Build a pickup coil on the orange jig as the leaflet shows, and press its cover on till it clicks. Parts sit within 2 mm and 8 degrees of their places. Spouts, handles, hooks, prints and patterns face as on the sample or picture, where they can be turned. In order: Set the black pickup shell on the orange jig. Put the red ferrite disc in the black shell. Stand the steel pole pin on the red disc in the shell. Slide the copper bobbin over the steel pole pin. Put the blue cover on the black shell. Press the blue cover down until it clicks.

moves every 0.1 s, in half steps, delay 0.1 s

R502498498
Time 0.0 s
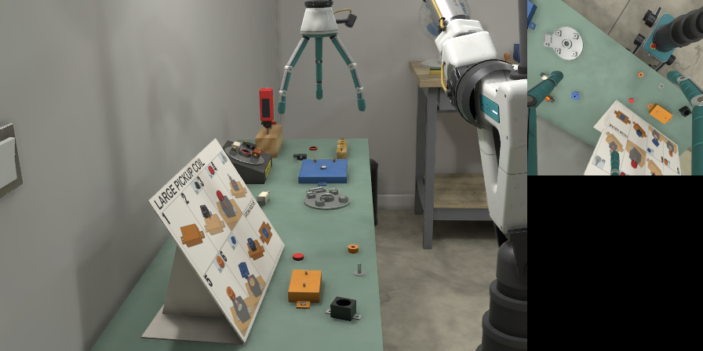C518 R528568593500600500495500400175t500404700i583548700m417548700e595495652

R501502504498498502500t500506500i495497500m505497500
R498510514497494505500t500512500i490494500m510494500
R494528538491490510500t500512500i490494500m510494500
R490548563485488517500t500511500i491495500m509495500
R485566580479486522500t500511500i490495500m510495500
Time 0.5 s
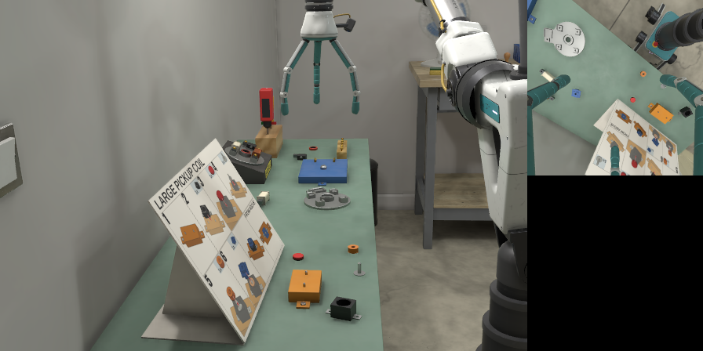C518 R527573599495600495500495400151t500418700i571541700m429541700e599503660

R485576590474484527500t500511500i491495500m509495500
R483578580476484528500t500511500i491495500m509495500
R486572561480484526500t500511500i491494500m509494500
R487566545484486523500t500511500i491494500m509494500
R485570531486486523500t500511500i490494500m510494500e500742526
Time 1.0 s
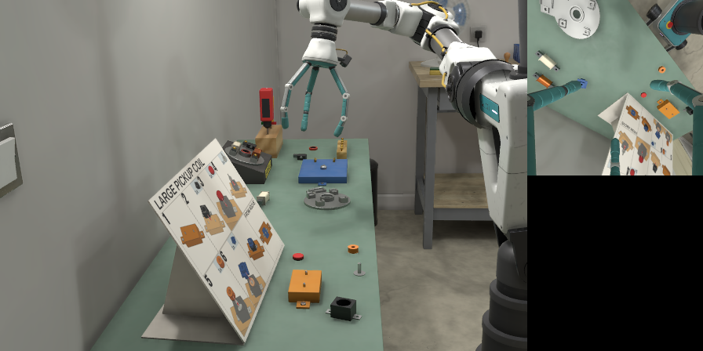C518 R522587614479595477514480403118t500435700i557533700m443533700e608536678

R483590521486484525500t500511500i490495500m510495500e496764499
R484602503490480526500t500511500i490495500m510495500e506740477
R491602469494478523500t500512500i490494500m510494500
R497586434501478518500t500512500i490494500m510494500
R502568404508478513500t500512500i490494500m510494500
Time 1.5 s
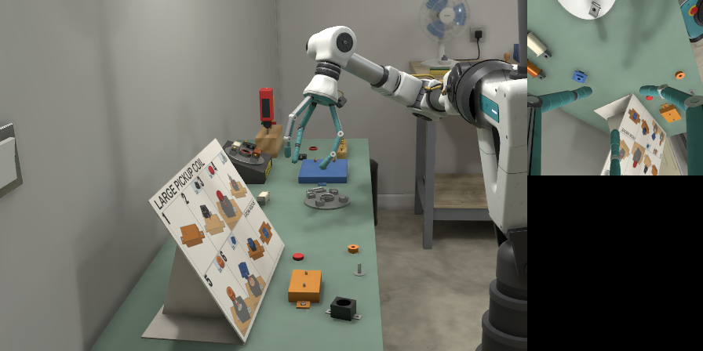C518 R518608614466587464532475409082t500454700i542524700m458524700e609586678

R504550394512478508500t500512500i489494500m511494500e472484505
R506534402511480506500t500512500i489494500m511494500e454466504
R505522412511482502500t500506500i491495500m509495500e434506493
R506516416512482500500t500503500e408552473
R506516406514480498500t500505499i495497499m505497499e378582452
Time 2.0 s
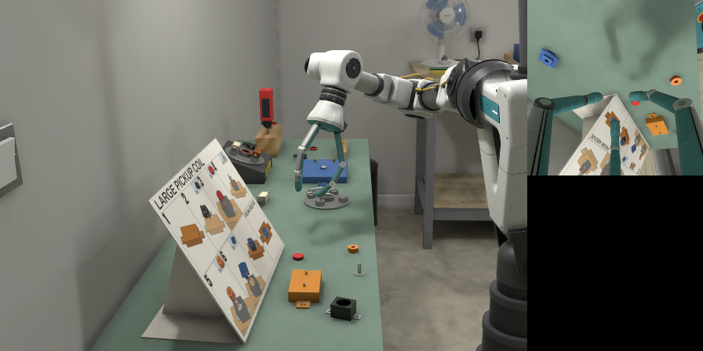C518 R519618594467589467547485413047t500471700i526515700m474515700e602584678

R507514397516478497500t500501500i499499500m501499500
R509512387520476497500e347550425
R510510379523474494500e338514420
R511510372525472492500e335478413
R513510372525472490500e342450409
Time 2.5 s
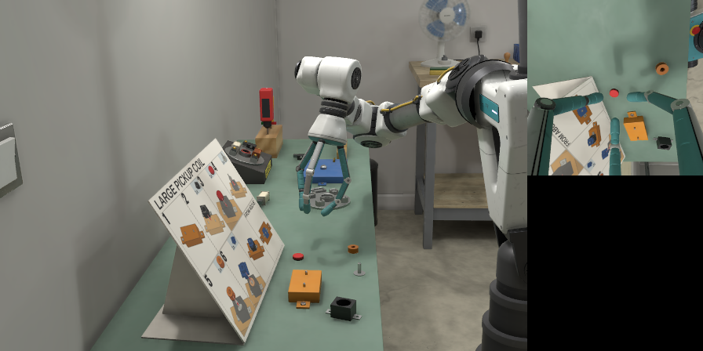C518 R521622568477594476563496422043t500472700i524514700m476514700e561597658

R515510374524474488500e353436399
R515510376524474486500e364424391
R515510374522474486500e379414385
R515510374520474486500e397408382
R515510374518476487500e412408379
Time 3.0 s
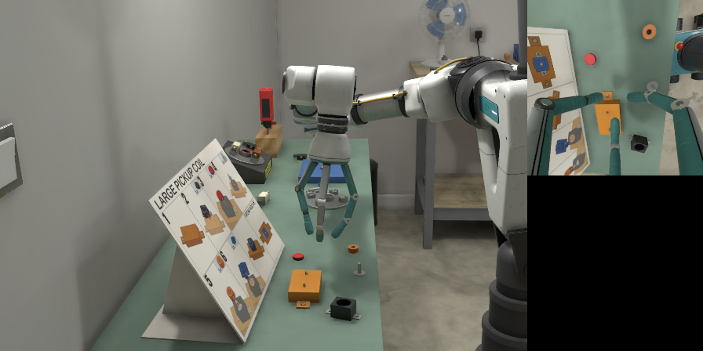C518 R524625544489599489576501435043t500472700i524514700m476514700e534585638

R515510376516478487500e429428372
R517512375512480490500e444438374
R518516377509480490500e460460371
R516522382505482493500
R516528392503484495500
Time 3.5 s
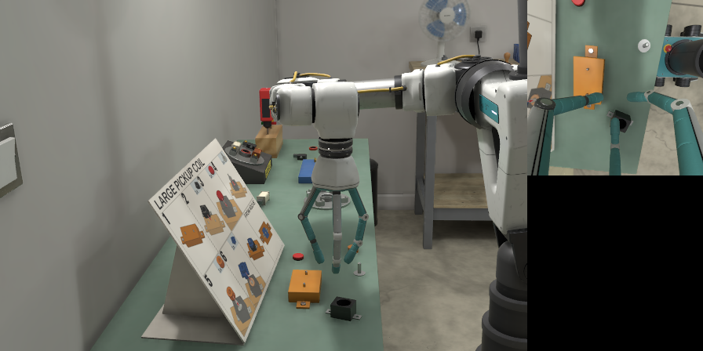C518 R528629515499600500586501450043t500472700i524514700m476514700e517567602

R512530419502486498500
R510528450500488500500
R506520477
hold
hold
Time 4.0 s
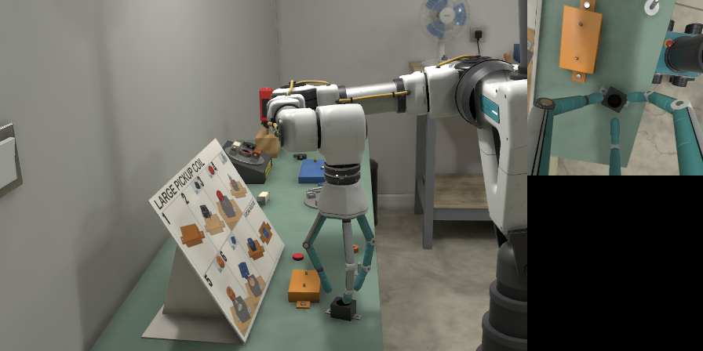C518 R530634503500600500590500456043t500472700i524514700m476514700e515570590

hold
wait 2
R502498498
R503496495
hold
hold
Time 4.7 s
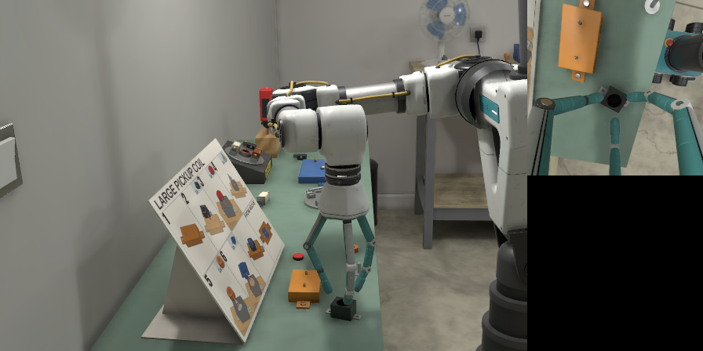C518 R530634503500600500590500456043t500472700i524514700m476514700e515570590

hold
R500518498
R498536498
R498542500
R500530500
R502516500
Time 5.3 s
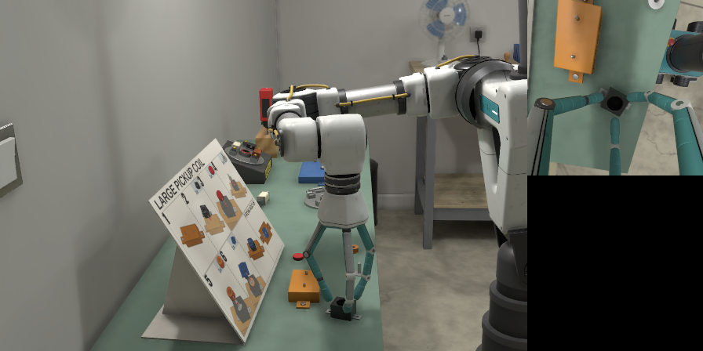C518 R530639503500600500590500456043t500472700i524514700m476514700e516573590

hold
hold
hold
R502498498t500504500i497498500m503498500
Rt500506500i495497500m505497500
Rt500506500i495497500m505497500
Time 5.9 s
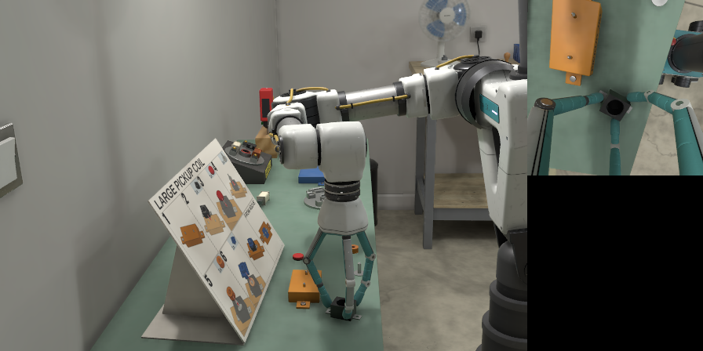C518 R530641503500600500590500456042t500473700i524513700m476513700e516574591

Rt500501500i495497500m505497500
Rt500505498i493496497m507496497
Rt500511496i487493495m513493495
Rt500516495i481490493m518490493
R502496498t500514496m518490494
R502492500t500512497
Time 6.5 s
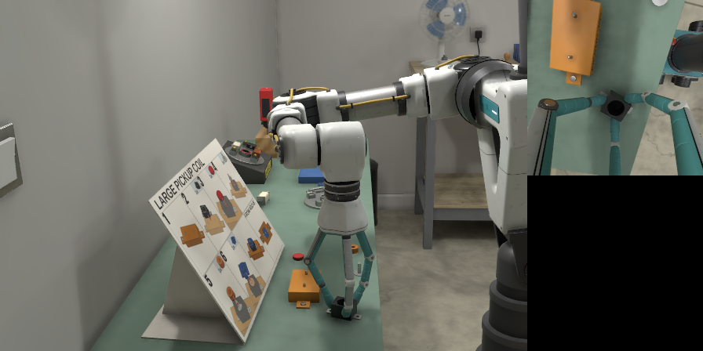C518 R529641503500600500590500456032t500479699i520511699m480511699e516574591

R500486502500492500500m518490494
R497482507500484500500
R492478512500468500500
R487474518500454500500
R482472527500440500500
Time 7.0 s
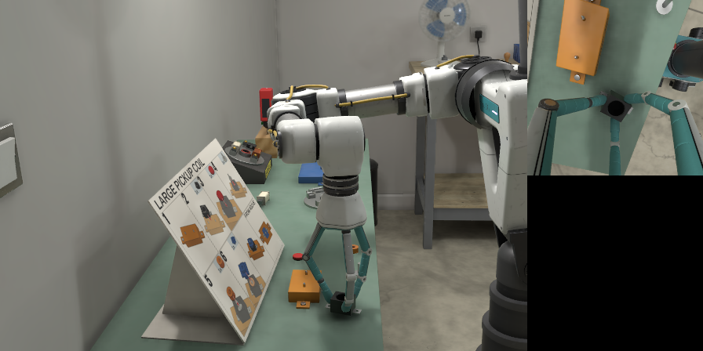C518 R529639504500600500593500464032t500479699i520511699m480511699e516572592

R479472534500430500500
R475474541500422502500
R473478543500416502500
R471480546500412500500
R471482546502408500500m519491494
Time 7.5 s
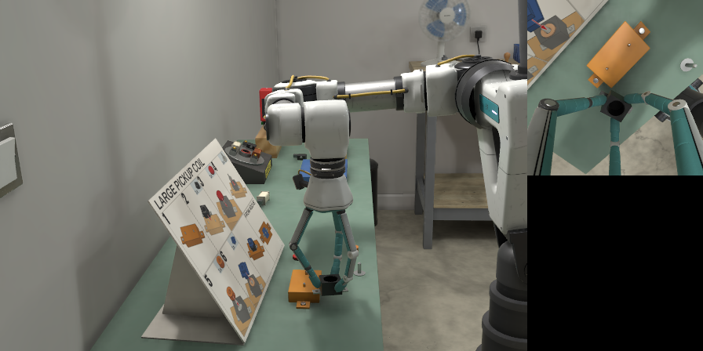C518 R524633512500600500599500517032t500479699i520511699m480511699e516568600

R471486544502406500500
R473490543500408502500
R474494539500412500500
R479496534500416500500
R482502525500422500500
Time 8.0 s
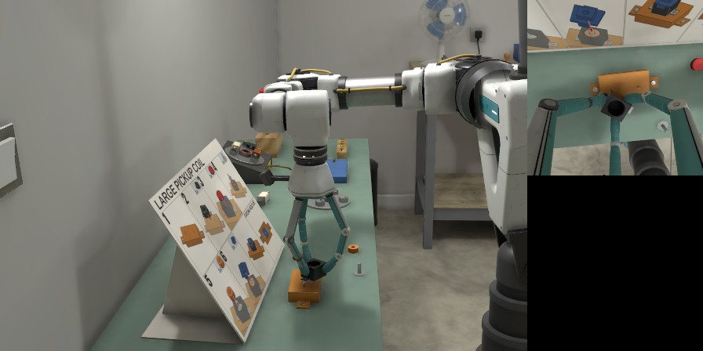C518 R516631523500600500560500580032t500479699i520511699m480512699e519566612

R487506518500430500500
R494508511500442500500
R499506504500454502500i481491494
R500502500500470502500
hold
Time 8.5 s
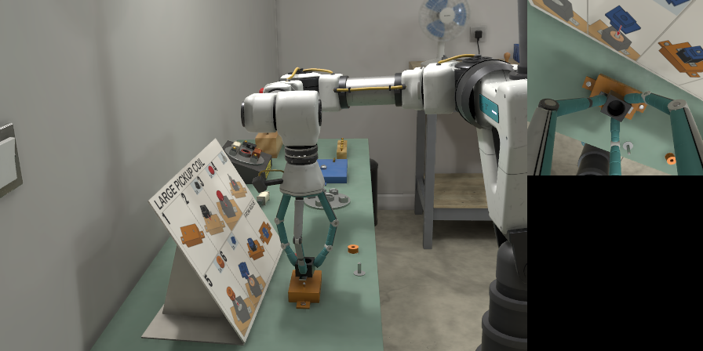C518 R514632527500600500519500598032t500479699i520511699m480512699e520566615

hold
hold
hold
R504500497502500500500
R503502495504500499500
R501506496
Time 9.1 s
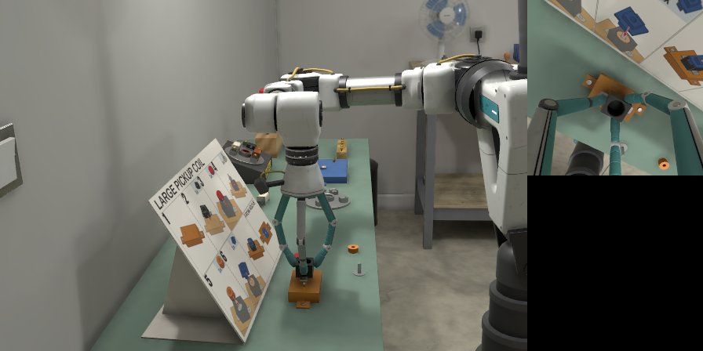C518 R514632527500600500513500599032t500479699i520511699m480512699e520566615

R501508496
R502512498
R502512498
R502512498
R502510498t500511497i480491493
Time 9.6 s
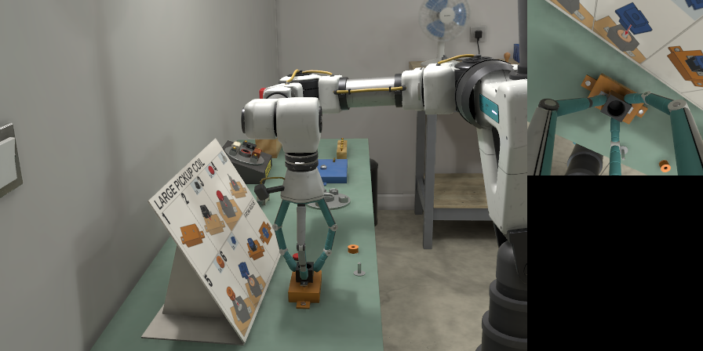C518 R514635527500600501513499599032t500479699i520511699m480512699e520567614

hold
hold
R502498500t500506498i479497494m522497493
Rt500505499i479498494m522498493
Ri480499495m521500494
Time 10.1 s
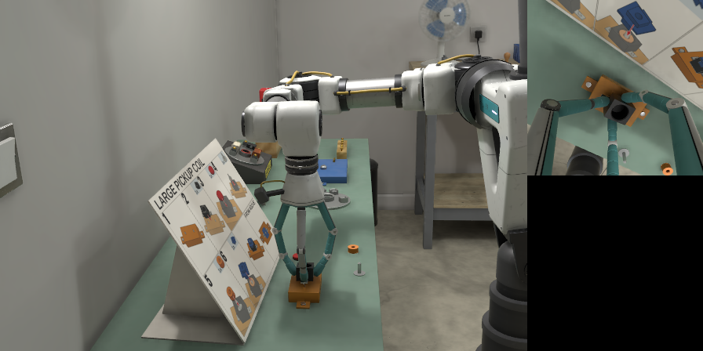C518 R514636526500600501513499599026t500483697i519507698m480506699e520568614

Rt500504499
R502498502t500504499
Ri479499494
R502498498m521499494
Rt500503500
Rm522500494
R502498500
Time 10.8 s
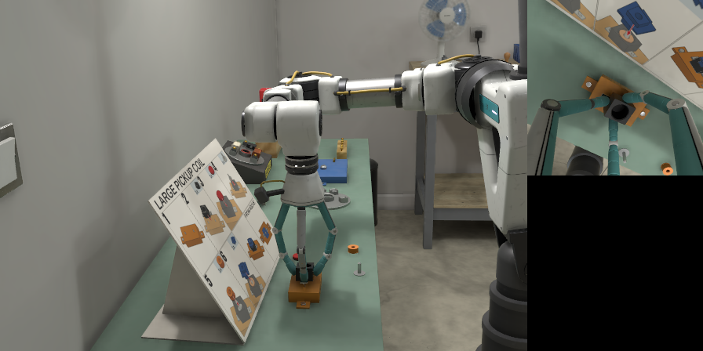C518 R514636526500600501513499599027t500483698i520508699m481508699e520568613

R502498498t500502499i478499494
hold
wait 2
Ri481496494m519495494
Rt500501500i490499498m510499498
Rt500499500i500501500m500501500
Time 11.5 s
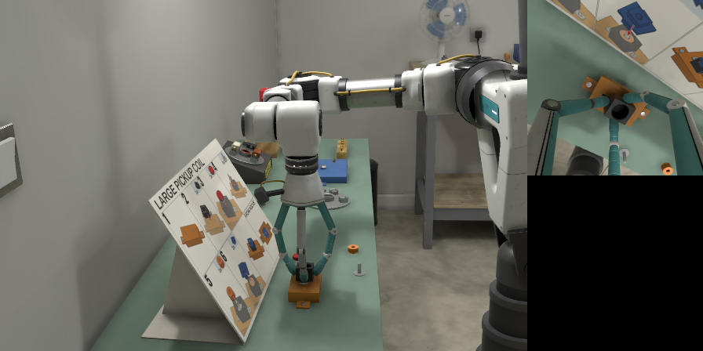C518 R514636526500600501513499599027t500483698i520509699m480509699e519568613

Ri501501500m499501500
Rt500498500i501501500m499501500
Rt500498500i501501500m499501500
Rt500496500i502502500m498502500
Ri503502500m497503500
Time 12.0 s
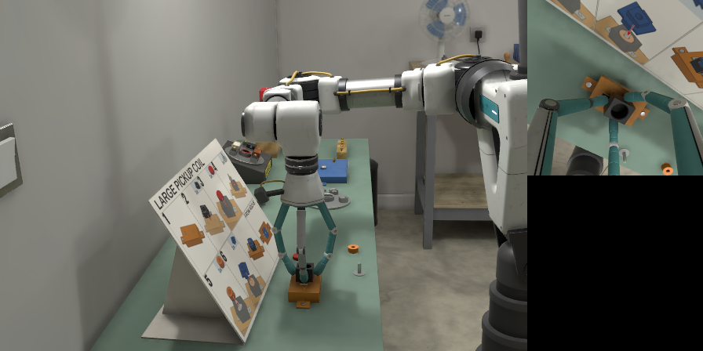C518 R514636526500600501513499599033t500480698i522510699m478510699e519568613

Rt500496500i502502500m498502500
Rt500496501i500502500
Rt500496501m501501500
R502490500
R503478504
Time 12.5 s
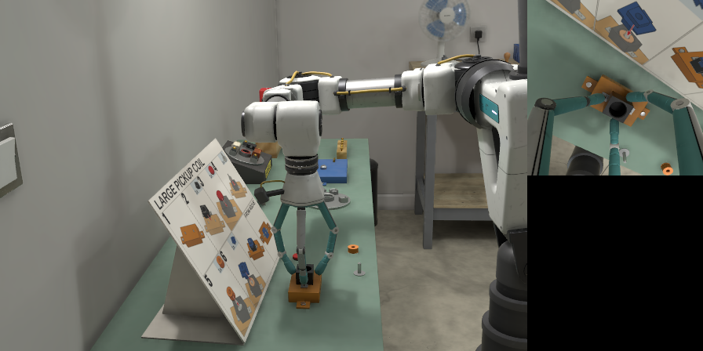C518 R514636526500600501513499599041t500474699i524513699m476513699e519568613

R501462520500504500500t500499500
R501450542500512500500
R498456573500522500500
R498478598500532500500
R497506614500538500500i500501500
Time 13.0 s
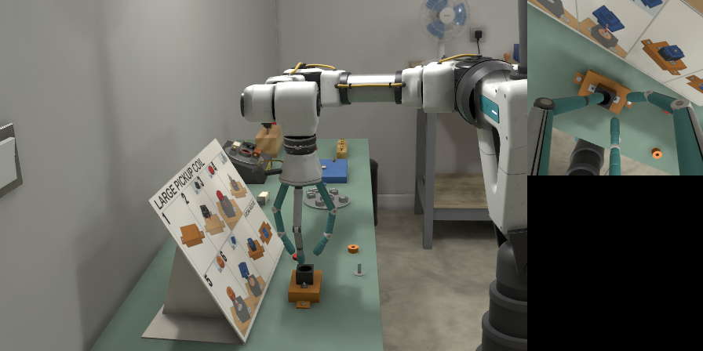C518 R513628535500600501521499598041t500473699i524513699m476513699e522564620

R496526618500542500500
R497538612500542500500
R497546600500542500500
R499546577500536500500
R498538549502530500500
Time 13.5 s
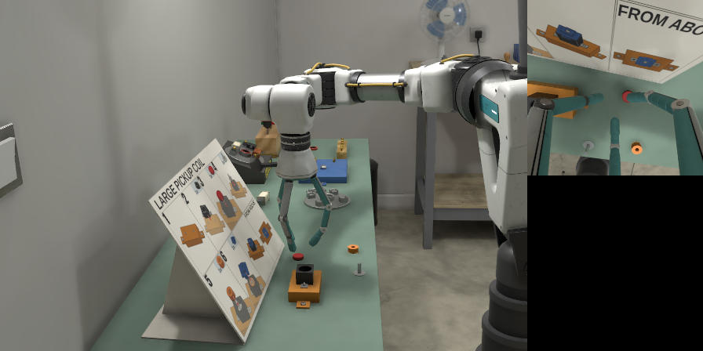C518 R512635560500600500551500586042t500473699i524514699m476513699e535568643

R502524524502520500500
R501510506502512500500
R502502500
hold
hold
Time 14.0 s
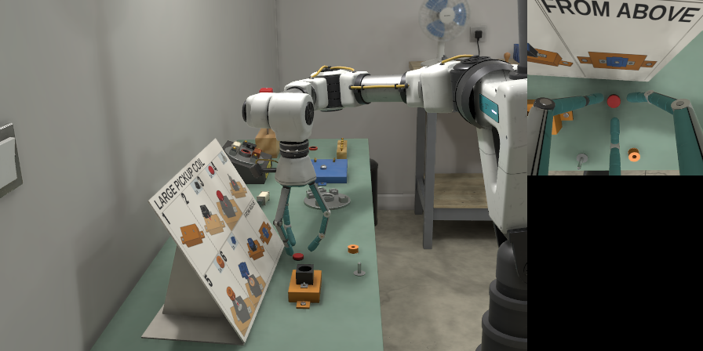C518 R512639565500600501561499579042t500473699i524514699m476513699e539570648

R501510496t500502500i497498500m503499500
R501524494498500502500i497498499m504498499
R501528494t500507499i491495498m509495498
R501520496t500499500i500500501m500500501
Rt500504499i495497499m505497499
Rt500499501i503501501m497502501
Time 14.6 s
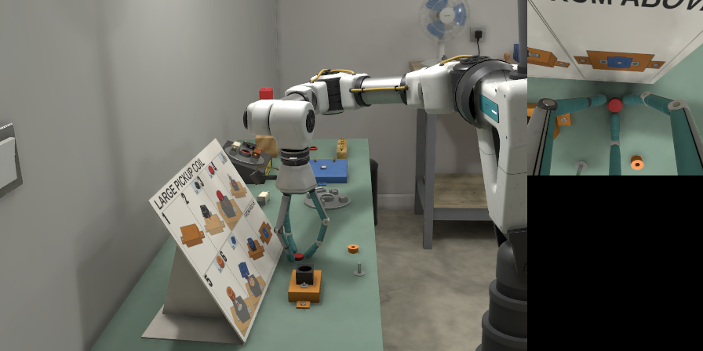C518 R512644564500600500561500579029t500477699i518510698m483510698e540573648

Ri502501501m497502501
R502500498
Ri503502501m496502501
Rt500502500i499499501m501499501
Rt500505500i497498500m503498500
hold
Rt500505500i496498500m504498500
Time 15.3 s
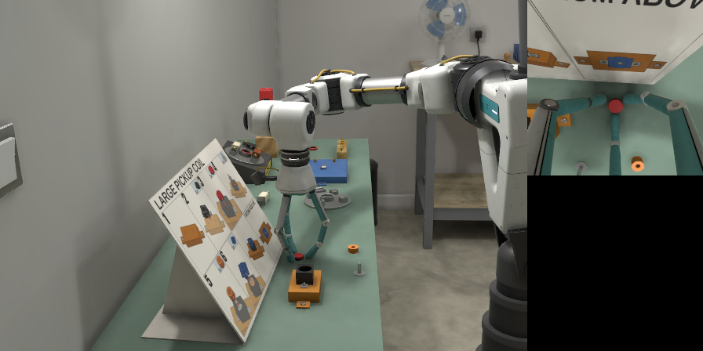C518 R512644564499600500561501579029t500479699i518510699m482511699e540573648

Rt500505500i496498500m504498500
hold
Rt500499500i500500501m499500500
Rt500504498i495497498m505497498
hold
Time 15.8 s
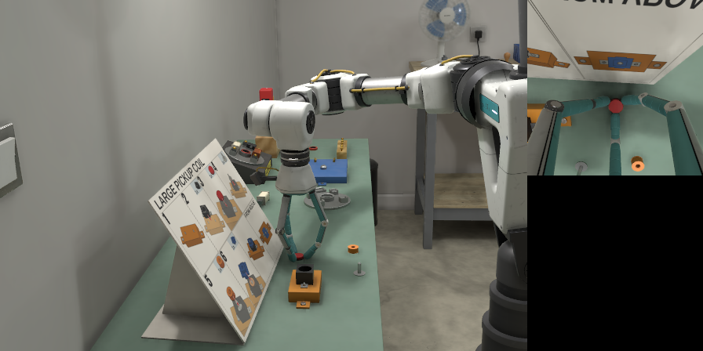C518 R512644564499600500561501579022t500483700i515509699m484509699e540573648

R503494491
R503484483
R505468461
R506454438e462478456
R506446416
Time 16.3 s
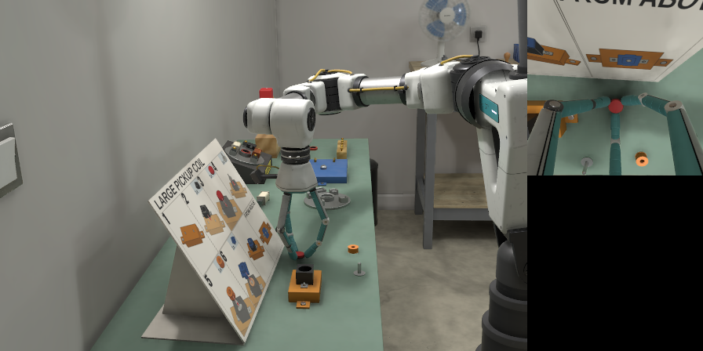C518 R512641560500600500561501579021t500485699i515509699m485509699e538572646

R506446402
R506450393
R510454391
R509466397
R508480405
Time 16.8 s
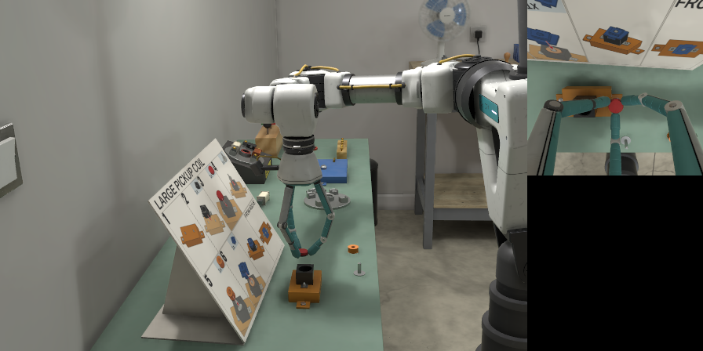C518 R513630538499600500561500579021t500485699i515509699m485509699e525567628

R507498432
R503508459
R503510483
hold
hold
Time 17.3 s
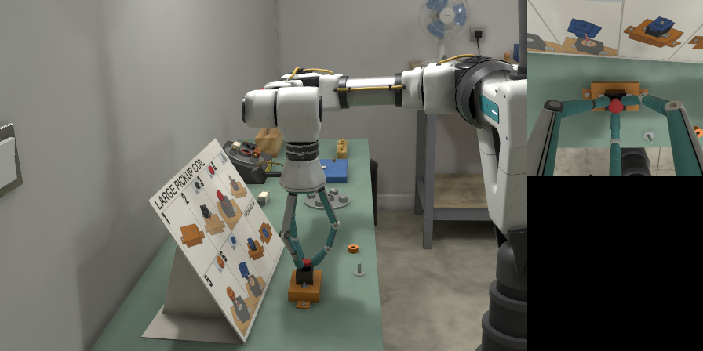C518 R514630527500600500561500579021t500485699i515509699m485509699e520567615

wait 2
R500500498
R499504496
R499506496
hold
R502502498
